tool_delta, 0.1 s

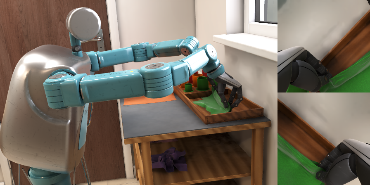R 310 396 1097, -7 100 0, 100 7 3, 0, tips 14 39 123, 22 51 126, 5 56 123. L 308 380 1280, 2 100 0, -100 2 -6, 0, tips 13 -48 121, 22 -50 126, 3 -57 123. Base. Camera 442, -2 28 96, 100 9 0

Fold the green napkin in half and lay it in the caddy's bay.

R500505506497500500500t505528486i496475487m499495498 L500493511499500501500t507477487i496523488m501506497
